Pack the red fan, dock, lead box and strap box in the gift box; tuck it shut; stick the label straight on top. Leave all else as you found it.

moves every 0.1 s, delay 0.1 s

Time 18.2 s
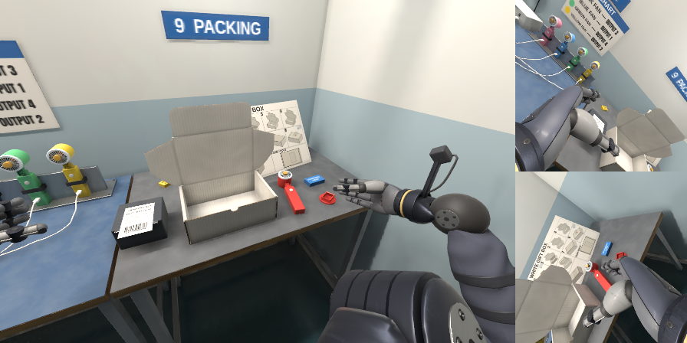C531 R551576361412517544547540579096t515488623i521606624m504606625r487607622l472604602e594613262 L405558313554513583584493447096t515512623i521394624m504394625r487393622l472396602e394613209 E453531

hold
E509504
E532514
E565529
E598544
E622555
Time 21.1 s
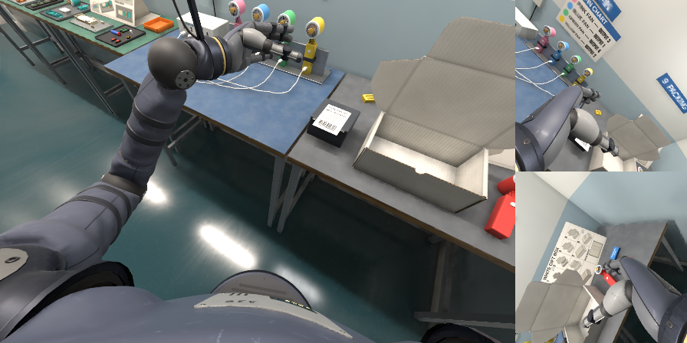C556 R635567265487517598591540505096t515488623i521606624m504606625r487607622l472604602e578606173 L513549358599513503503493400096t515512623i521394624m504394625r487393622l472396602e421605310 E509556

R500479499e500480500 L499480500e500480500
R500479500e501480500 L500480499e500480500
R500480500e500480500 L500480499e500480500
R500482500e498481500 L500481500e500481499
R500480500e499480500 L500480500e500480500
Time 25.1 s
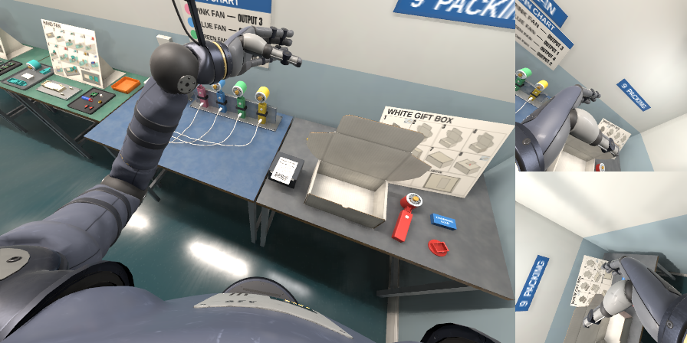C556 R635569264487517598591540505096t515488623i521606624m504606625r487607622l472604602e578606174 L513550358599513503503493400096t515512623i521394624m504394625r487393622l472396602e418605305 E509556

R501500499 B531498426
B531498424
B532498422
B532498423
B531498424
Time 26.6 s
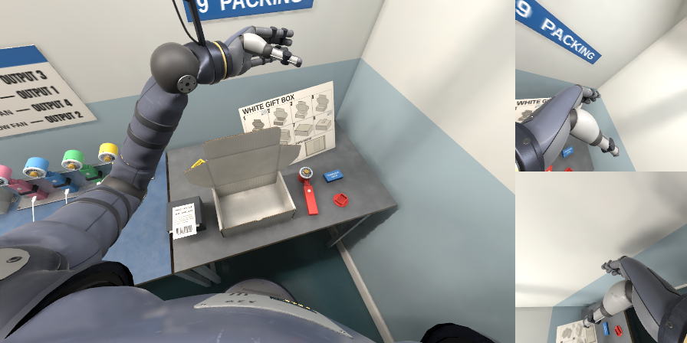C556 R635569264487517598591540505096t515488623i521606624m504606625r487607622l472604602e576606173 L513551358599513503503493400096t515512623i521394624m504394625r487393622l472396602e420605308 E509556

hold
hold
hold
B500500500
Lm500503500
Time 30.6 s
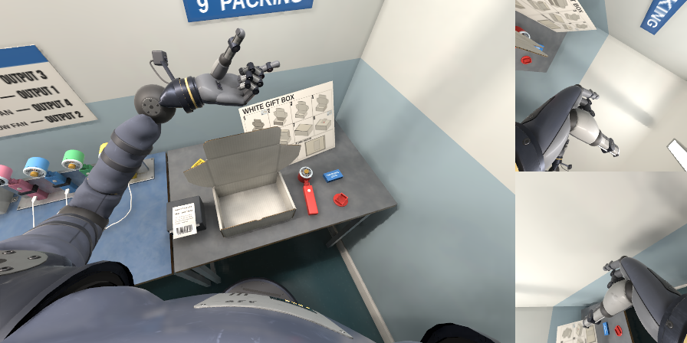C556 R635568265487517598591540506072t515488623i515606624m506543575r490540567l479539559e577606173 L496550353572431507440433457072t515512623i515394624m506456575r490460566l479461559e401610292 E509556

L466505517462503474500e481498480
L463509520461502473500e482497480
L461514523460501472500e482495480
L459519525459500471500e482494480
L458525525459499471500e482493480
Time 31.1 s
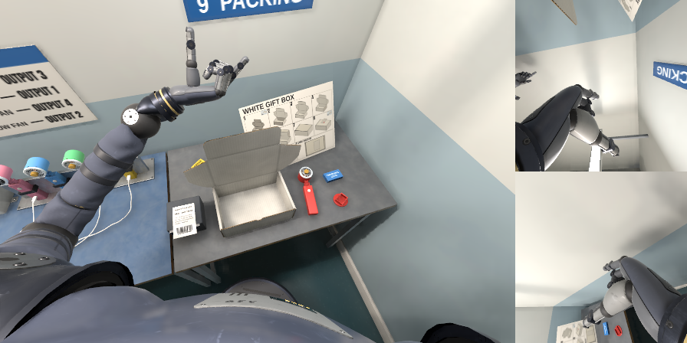C556 R635568265487517598591540506072t515488623i515606624m506543575r490540567l479539559e577606173 L475555366534429561409460504072t515512623i515394624m506456575r490460566l479461559e390608281 E509556

L458531524459497471500e482491481
L458536522458495470500e483490482
L459541518458494470500
L460546514459493471500
L462549509460491472500
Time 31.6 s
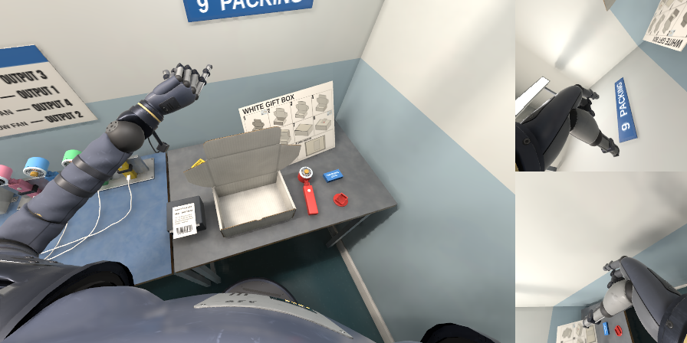C556 R635568265487517598591540506072t515488623i515606624m506543575r490540567l479539559e577606173 L450577379501487599403522504072t515512623i515394624m506456575r490460566l479461559e380602270 E509556

L465551503461490473500e487486486
L468551497462489474500e488486487
L471550492462488475500e488484489
L474547488464487476500
L477544484466486479500
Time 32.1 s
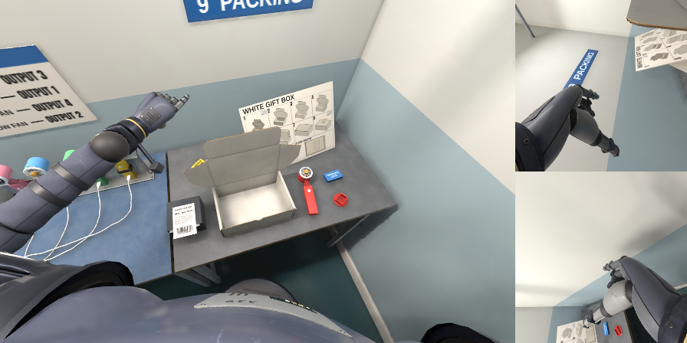C556 R635569265487517598591540505072t515488623i515606624m506543575r490540567l479539559e577606173 L431608378494559581428554456072t515512623i515394624m506456575r490460566l479461559e373594263 E509556

L479538482469486481500e491485494
L481532481471486483500e493487495
L483526482474487486500e494488497
L485520483477489488500e494488498
L487516483479490489500e495490498
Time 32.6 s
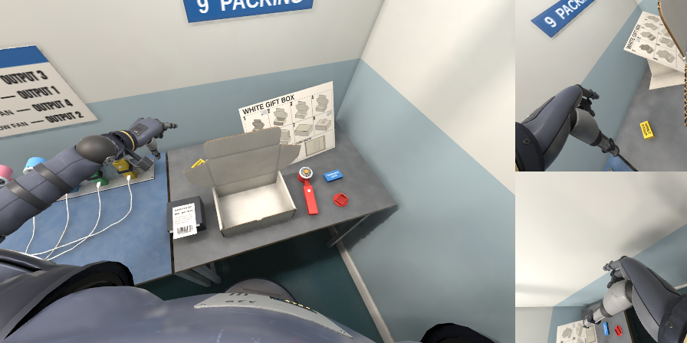C556 R635569265487517598591540505072t515488623i515606624m506543575r490540567l479539559e577606173 L421628366505593537461536415072t515512623i515394624m506456575r490460566l479461559e368586260 E509556

L490513484482491491500e496491498
L492509486484492492500e497492499
L494507487486494493500e498494500
L495504488488495494500e498494500
L497503490489496494500e498495500
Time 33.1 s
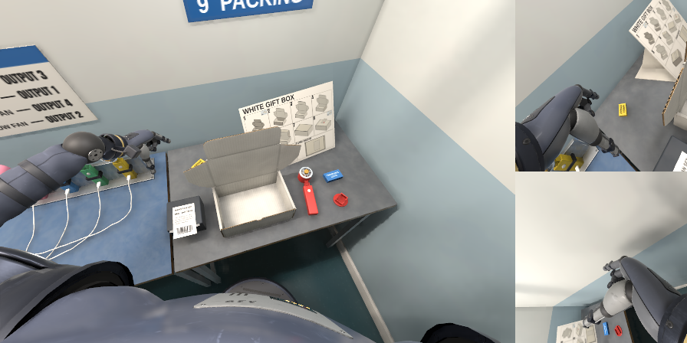C556 R635569265487517598591540505072t515488623i515606624m506543575r490540567l479539559e577606173 L417634357518598509479513403072t515512623i515394624m506456575r490460566l479461559e366581259 E509556

L498502492491496495500
L499501493493497496500
L499501495495498497500
L499500497
L500500499499500500500
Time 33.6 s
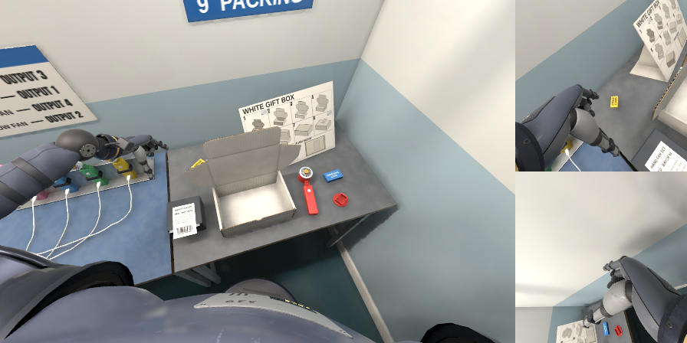C556 R635568265487517598591540505072t515488623i515606624m506543575r490540567l479539559e577606173 L416635353526597497485501401072t515512623i515394624m506456575r490460566l479461559e365579258 E509556

hold
hold
R500508507499496497500t500502500i500499500 L501507506501503500500t500498500i500501500
R500517516497492493500t500510501i500491501 L503515512501506500500t500495501i500504501
R500527527496487487500t500513501i500488501 L506526521501509499500t500494501i500505501
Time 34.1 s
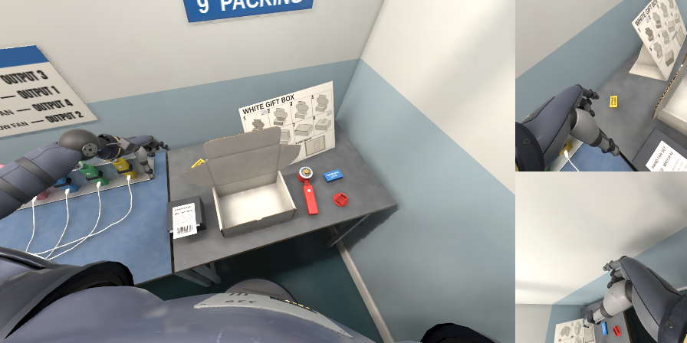C556 R635571267483518597592537509069t515489623i515604624m506543575r490540567l479539559e577606174 L417637354525597496482501402070t515511623i515396624m506456575r490460566l479461559e366580260 E509556

R498536537494483483500t500515501i500485501 L510534530501511500500t500494502i500507502
R495540543493482481500i500491501 L514537534501511501500t500487502i500514502m500500498r500500498l500500499
R492541544492481480500t500508501i500491501m501500499r500500499 L515537535501511501500t500495501i500506501m500500499r500500499l501500500
R489540543491482479500t500504500i500497500 L515537535501511502500t500489501i500511501m500500498r500500498l500500498
R487539542491483478500t500507500i500495500m500500499 L515536535501510503500t500505499i500494499m500500501r500500501l500500501
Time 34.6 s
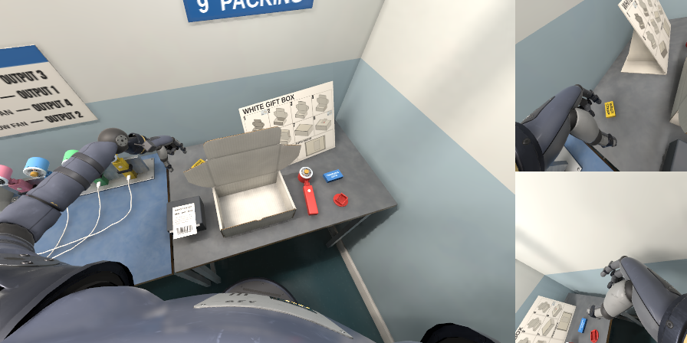C556 R631592287462539584592509537042t515507625i516586626m506543574r490540566l479539559e582611181 L423656371524597492462501407051t515499626i516408626m506456573r490460565l479461559e379598274 E509556

R486538542491483478500t501516498i501487499m500500497r500500497l500500498 L515535535501511503500
R484539543491483477500t500501500i500498500m499500500r500500501l501500500 L514533534501511502500
R482539543490484476500t499495500i499504500m500500501r500500501l500500501 L511527524501509502500t500503499
R480538542490485476500 L507520512501507502500
R477536540491486476500t500496500 L502510504
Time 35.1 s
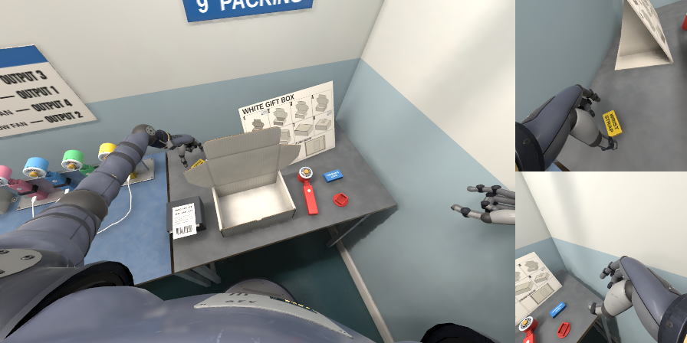C556 R622615310462569562573481566036t515511625i515583626m506543574r490540566l479539559e594612190 L430673386518598488445500417059t515503625i515403626m506456574r490460566l478461560e401606296 E509556

R474535540491486476500 L499503500500501501500
R473535541491486476500
R472536541491487477500
R471535541492488478500 L500500501
R470534541492488479500
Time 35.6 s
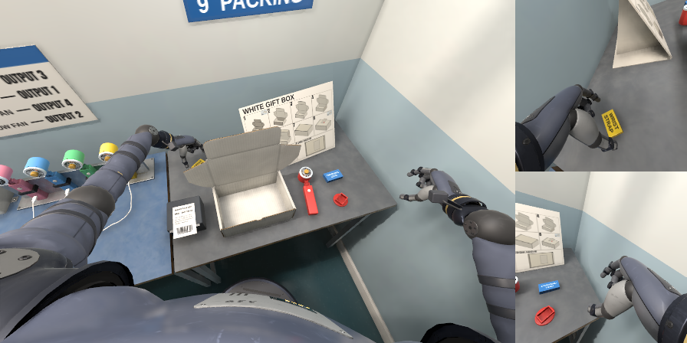C556 R608635332484590541541468586039t515509625i515584626m506543574r490540566l478539560e603615210 L430674387517598488443500418059t515504624i515403626m506456574r490460566l478461560e404606299 E509556

R468534541492488479500
R467533541492488479500
R466533540492487480500
R466533540492487480500
R467534540492486479500
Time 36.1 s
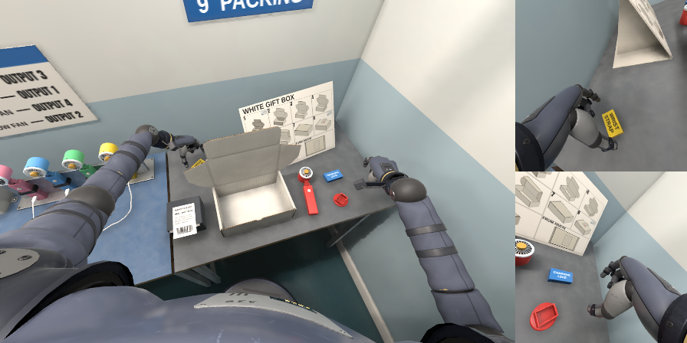C556 R592655353513596526506473596039t515509625i515584626m506543574r490540566l478539560e599622236 L430674387517598488443500418059t515504624i515403626m506456574r490460566l478461560e404606299 E509556

R468535538491486479500
R472534533490485478500
R477530527491485479500
R486522517493488484500
R494514508495492489500
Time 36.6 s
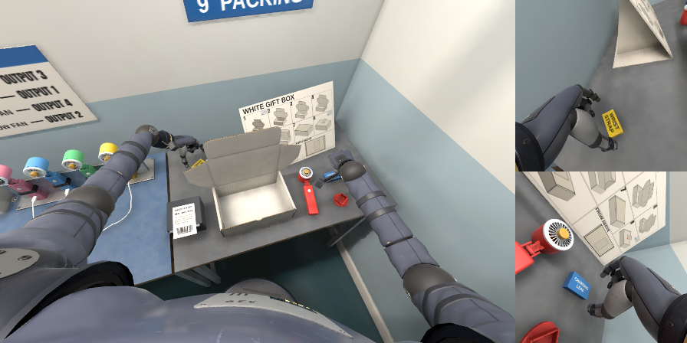C556 R578672371545588517473495596039t515509625i515584626m506543574r490540566l478539560e587622261 L430674387517598488443499418059t515504624i515403626m506456574r490460566l478461560e404606299 E509556

R499506502498496494500
hold
hold
hold
R499504500t500502500i500498500 L500504499
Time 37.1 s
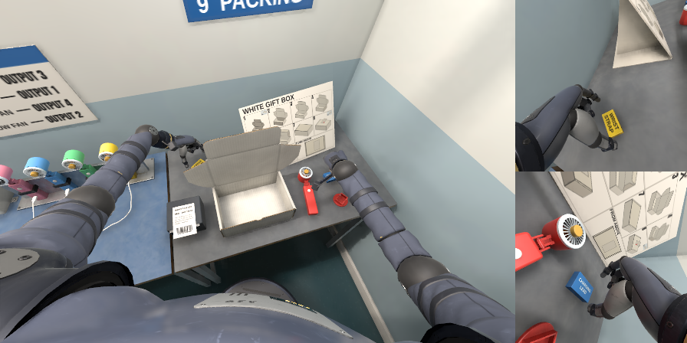C556 R578674372551585517468500595039t515509625i515584626m506543574r490540566l478539560e585622266 L430674387517598488443500418059t515504624i515403626m506456574r490460566l478461560e404606299 E509556

R499508499500499501500t500507500i500495500m500500499r500500499l501500499 L500508499t500493501i500506501m500500499r500500499l500500499
R499514498t500502500i500498500m500500501r500499500l501500500 L501514498t500498500i500501500m501500500r500500499l501500500
R500519498500499500500t500508499i501493499m500500499r500500499l500500499 L501519498t500492501i500507501m500500499l501500499
R501520500t500498500i500501500m500500501r500500501l500500501 L501520498t500502499i500498499m500500501r500500501l501500500
R503517501i500502500 L501517500
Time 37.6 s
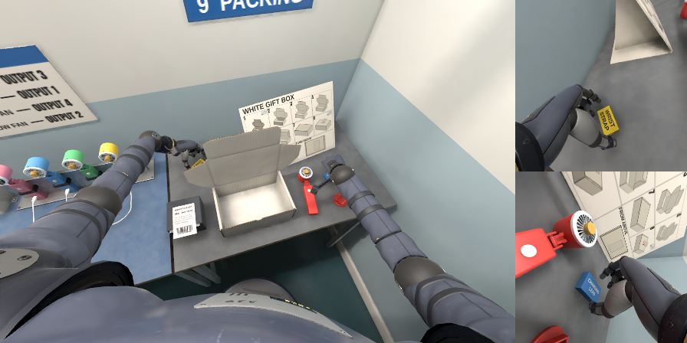C556 R577681371550585518466500594030t515516624i515578625m506543574r490540566l479539559e583622265 L430681386517598488443499418051t515498625i516408626m506456574r490460566l479461559e407607300 E509556

R503511501 L501512500l500500501
R502506500 L501507499t500502500
R501502500r500500499 L500502499
hold
Lr500500499
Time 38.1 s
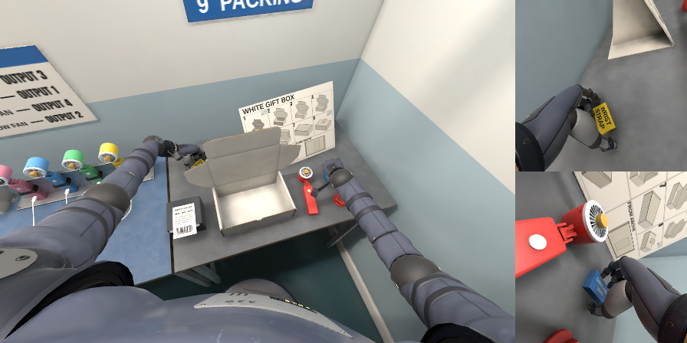C556 R578686372550585518466500594036t515512625i515582626m506543575r490540566l479539560e582623266 L431686386517598488443500418057t515502624i515404625m506456575r490460567l479461560e411608302 E509556

hold
Rt500504500i500496500
R500501500t500505500i500495500 L500500500
Ri500495500
Rt500504500i500495500
Rt500504500i500495500
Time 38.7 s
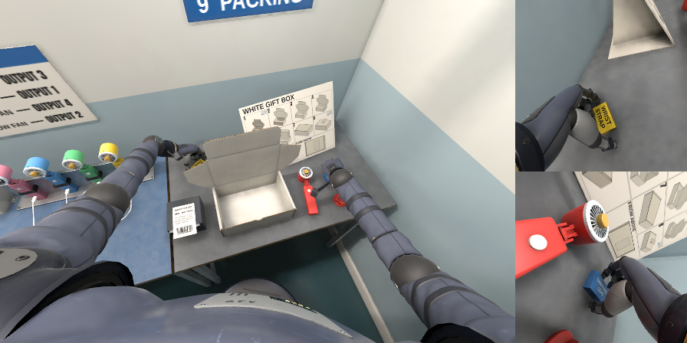C556 R578686372550585518466500594029t515516625i515577626m506543575r490540566l479539560e582623266 L430686386517598488443500418057t515502624i515404625m506456575r490460566l479461560e411608302 E509556

Rt500504500i500494500
Rt500504500i500494500
Rt500505500i500494500
Rt500505499i500494499m500500499l500500499
Rt501515497i502485496m500500497r500501498l500500497
Rt502524493i504476492r500500497
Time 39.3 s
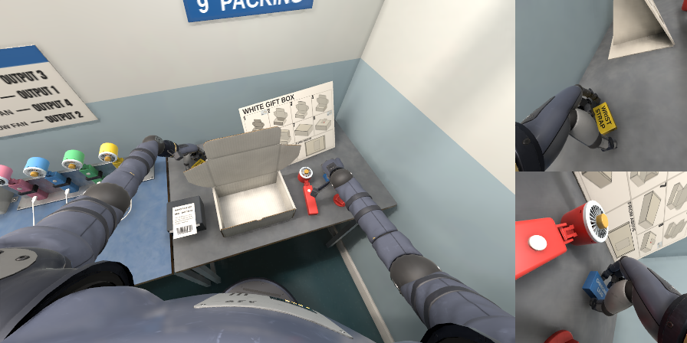C556 R578686372550585518466500594022t515520625i515571626m506543574r490540566l479539560e582623266 L431686386517598488443500418057t515502624i515404625m506456575r490460566l479461560e411608302 E509556

R499494499t502526493i504475492m500500497r500500497l501500497
R497486498500499500500t502528492i503475492m500500497r500500497l501501497
R493473496500496500500t502527492m500500497r500500497
R488462492499492500500m500500497r500500497l500501498
R478459484499485500500m500500497r500500497l500500498
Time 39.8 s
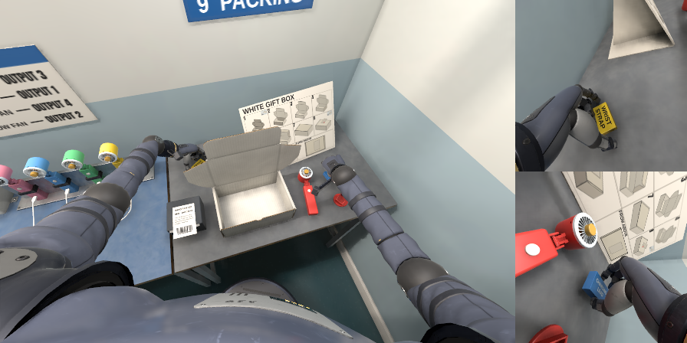C556 R576678371549585520462500593020t515522624i516570625m506543569r490540561l479540555e585622264 L430686386517598488443500418057t515502624i515404625m506456575r490460566l479461560e411608302 E509556

R468462476499480500500
R459470471499479500500i503474491m500500497r500501497l500501498
R453477470500479500500
R449483473500479500500
R446486476500480500500m500501498r499501499l500501499
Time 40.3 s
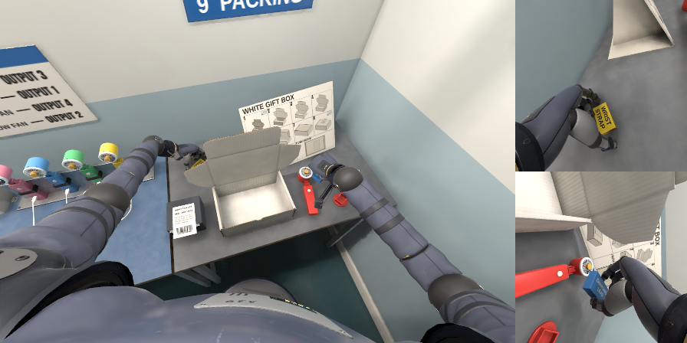C556 R555660358539585537431500573020t515522624i515570625m506543565r490541557l478541552e596619257 L430686386517598488443500418057t515502624i515404625m506456575r490460566l479461560e411608302 E509556

R445488479500480500500
R443490482500480500500
R443493486500481501500m500501499r500501499
R442496489500482501500
R442502493499484501500
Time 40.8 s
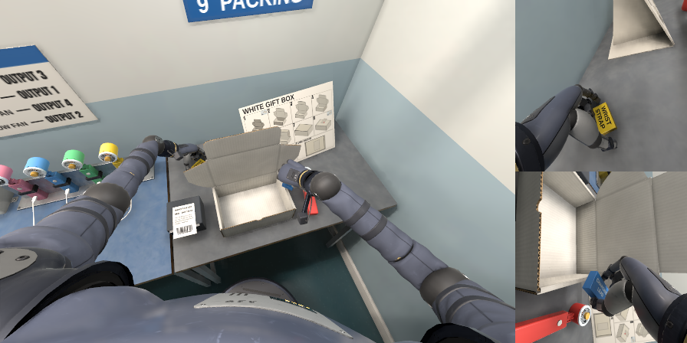C556 R524655348523584549410500543021t515522624i515570625m506545563r490542556l478542551e593620260 L430686386517598488443500418057t515502624i515404625m506456575r490460566l479461560e411608302 E509556

R445507495499486501500
R458507497500489500500
R473506498500493500500
R487503500
hold
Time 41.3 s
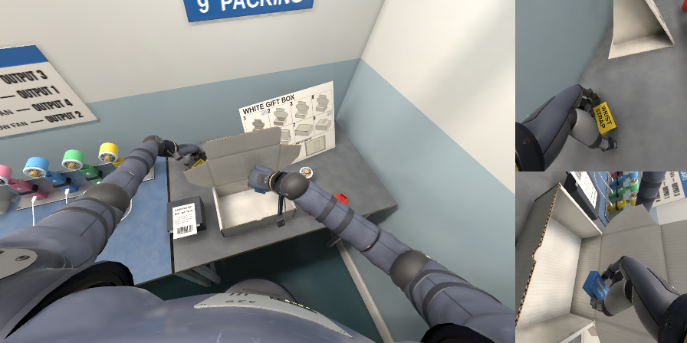C556 R501658346513585552403501524021t515522624i515570625m506545563r490543556l478542551e581622269 L431686386517598488443500418057t515502624i515404625m506456575r490460566l479461560e412608302 E509556

R500500500500500501500
hold
hold
R500507499
R500515499
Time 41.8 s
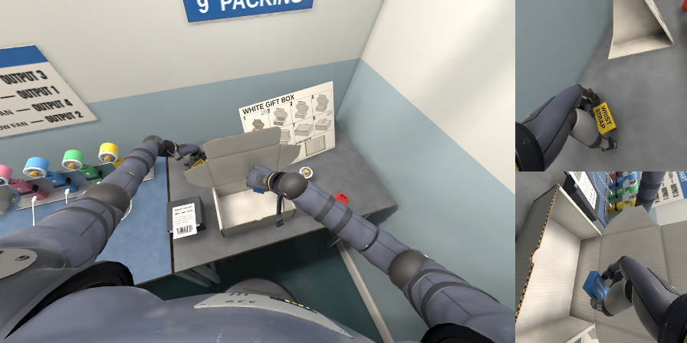C556 R500659346512585552403500523021t515522624i515570625m506545563r490543556l478542551e580622269 L431686386517598488443500418057t515502624i515404625m506456575r490460566l479461560e411608302 E509556

R499526499
R499534499
R498538499
R498536500
R499531499
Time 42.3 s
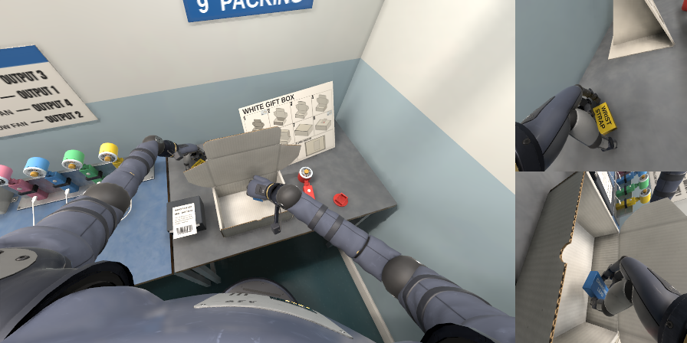C556 R499676346512585551403500523021t515522624i515570625m506545563r490543556l478542551e577624266 L431686386517598488443500418057t515502624i515404625m506456575r490460566l479461560e411608302 E509556

R499525499
R499515499
R500507500
hold
hold
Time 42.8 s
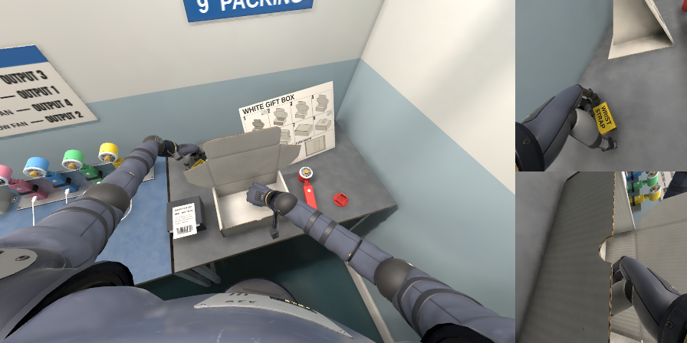C556 R499685346512585552403500523021t515522624i515570625m506545563r490543556l478542551e574626265 L431686386517598488443500418057t515502624i515404625m506456575r490460566l479461560e411608302 E509556

hold
R501500500t501513497i502487497 Lt500495500i500506500
R500501500t500499500i500499500 L500501500
R500501500t500499500i500502500 Lt500495500i500506500
R500499500t500498500i500503500 Lt500495500i500506500
R500493500t500498500i500503500 Lt500495500i500506500
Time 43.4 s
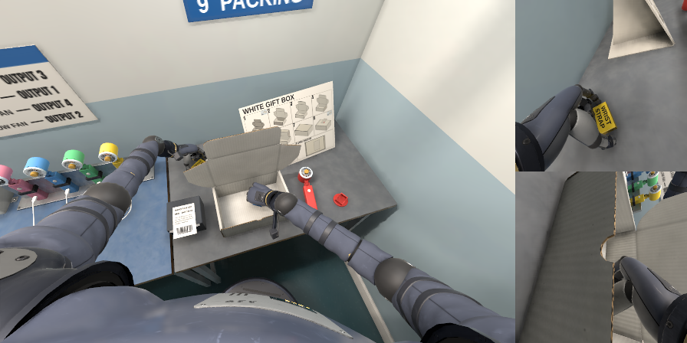C556 R499685346512585552403500523024t515519624i515572626m506545563r490543556l478542551e574626265 L430686386517598488443500418048t515497624i516411625m506456575r490460566l479461560e412608302 E509556

R500486500t500493500i500507500m500499503r500499502l500499501 Lt500495500i500506500
R501476500i500507500m500499506r500497503l501498505 Lt500496500i500506500
R502467499t500496500r500498506l500499503 Lt500496500i500505500
R508460496499502501500m500500506r500499504l501498504 Lt500496500i500505500
R517458493499504502500m500500505l501498503 L500499500t500495500i500505500m500500499l500500499
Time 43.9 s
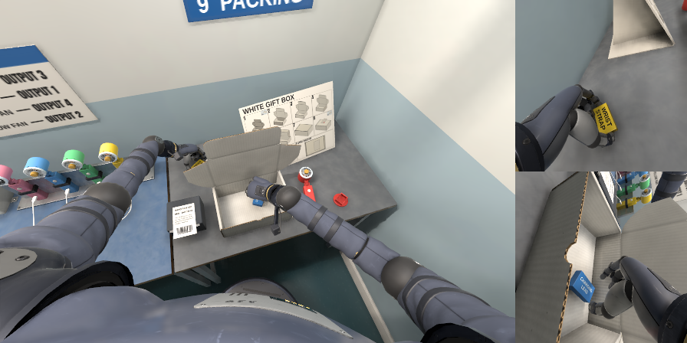C556 R500673345512585552403499524034t515513624i515580625m506544568r490540561l478541555e577625266 L430686386517598488443500418039t515491624i515419625m506456575r490460566l479461560e412608302 E509556

R531463490500505503500m500499505r500500502l501499504 L500493500t501485499i501515498m500500497r500500498l500500497
R544472487500506502500r500500502l500500502 L499486499501500500500t501475497i502524496r500500497
R553482488500507501500r500500502l500500502 L496473496502498500500t501474496i502525495m500500497r500500497l501500497
R555491490500508501500r500500502 L494463491502496500500t502472495i503527494m500500497r500500497l501499498
R554499493500508500500r500500502 L489460478503495500500m500500497r500500497l501499498
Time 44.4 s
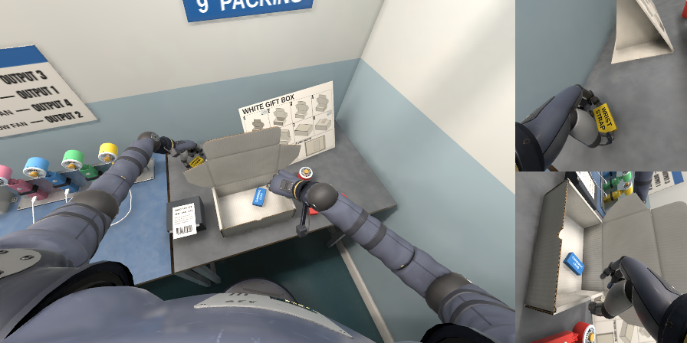C556 R521657340515585550406496535034t515513624i515580625m506543574r490540564l479539559e594620257 L429677385517598490445501417036t515489624i515421625m506456571r490460563l479461556e406608298 E509556

R552505496501508499500 L485464466503494500500m500500497r500500497l500500498
R552510500501509498500 L484469456503494499500m500500497r500500497l500500498
R553516504500510498500 L485473449502494499500e452475449
R553519507500511498500 L487478446501494499500m500500497r500499497l500499498
R551520508501512498500 L490483446500494499500
